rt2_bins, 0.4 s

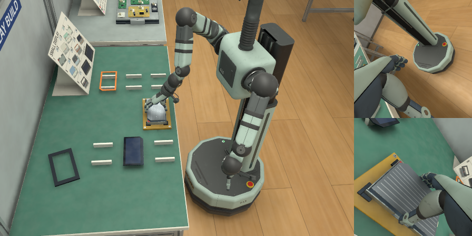R 441 -57 839, -13 5 -99, 93 -33 -14, 81, tips 4 9 106, 19 108 92, 3 107 94, -11 108 90. L 315 438 876, 8 12 -99, 51 85 14, 81, tips 12 27 93, 18 -106 93, 3 -107 95, -10 -107 91. Base. Camera 828 1051 2004, -28 -64 -72, -93 36 4

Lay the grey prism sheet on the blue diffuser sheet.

0 127 129 122 128 128 128 30 128 128 128 128 128 128 128 128 128 128 128 128 128 128 128 128 128 128 0 128 128 128 128 128 128 128 128 128 128 128 128 128 128 128
